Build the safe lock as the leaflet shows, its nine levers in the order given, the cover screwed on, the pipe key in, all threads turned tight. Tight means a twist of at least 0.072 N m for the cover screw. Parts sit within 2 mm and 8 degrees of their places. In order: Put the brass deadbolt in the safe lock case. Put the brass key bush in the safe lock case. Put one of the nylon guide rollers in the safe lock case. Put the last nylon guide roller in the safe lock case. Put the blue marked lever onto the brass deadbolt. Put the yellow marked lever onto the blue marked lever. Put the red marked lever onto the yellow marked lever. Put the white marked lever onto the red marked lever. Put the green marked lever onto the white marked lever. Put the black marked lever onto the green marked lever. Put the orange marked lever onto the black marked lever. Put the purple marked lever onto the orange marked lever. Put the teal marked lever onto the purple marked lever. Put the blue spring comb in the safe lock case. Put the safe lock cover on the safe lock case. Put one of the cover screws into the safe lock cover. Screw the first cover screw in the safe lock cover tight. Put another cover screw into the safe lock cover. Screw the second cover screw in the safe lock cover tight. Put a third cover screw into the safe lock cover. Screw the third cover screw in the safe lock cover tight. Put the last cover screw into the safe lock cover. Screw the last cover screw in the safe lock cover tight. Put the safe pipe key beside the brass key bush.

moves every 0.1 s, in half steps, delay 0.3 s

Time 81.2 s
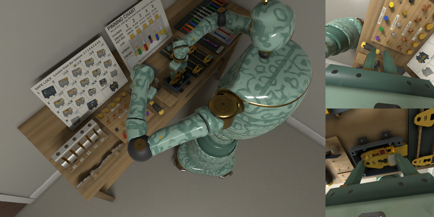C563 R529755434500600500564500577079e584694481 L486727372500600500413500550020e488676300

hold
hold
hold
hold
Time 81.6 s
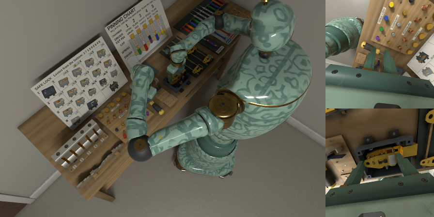C563 R527757431500600501564499577079e581695478 L486727372500600500413500550020e488676300

R502504501
R502508501499498502500
R501510498
R501510498
R500510500
R500510500
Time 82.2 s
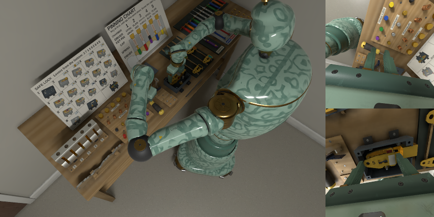C563 R527758431500600501563500577079e582695478 L486727372500600500413500550020e488676300

R502514501
R502518501
R502522501
R500522500
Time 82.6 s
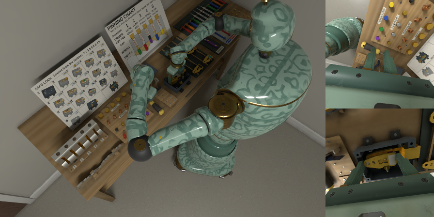C563 R527761431499600500563500578079e582697478 L486727372500600500413500550020e488676300

R500512500
hold
hold
R503500499500500500510
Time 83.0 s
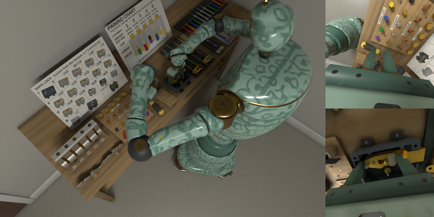C563 R527765431499600500563500578079e582700477 L486727372500600500413500550020e488676300

R503500499500500500504
R499492497
R499476497
R502460505
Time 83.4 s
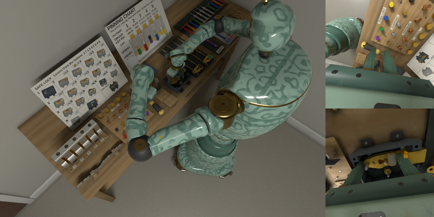C563 R527766432499600501563500577088e583700477 L486727372500600500413500550020e488676300

R508454518
R514462542
R523480567
R528494586500502500500
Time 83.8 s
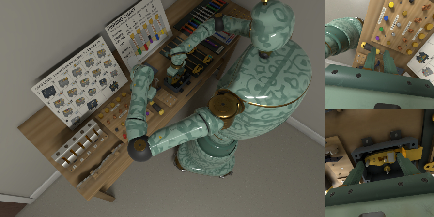C563 R527761432499600501563500578083e582697478 L486727372500600500413500550020e488676300

R533500598
R533500595
R529500589e556494535
R527502581501502498500e549498527
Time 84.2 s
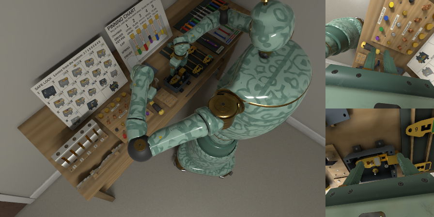C563 R531756445499600501563500577083e590693487 L486727372500600500413500550020e488676300

R524508570
R518514551
R511524533
R507522517
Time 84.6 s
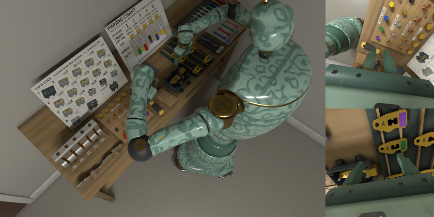C563 R537757464499600501564500577083e603691495 L486727372500600500413500550020e488676300

R503512506
hold
hold
hold
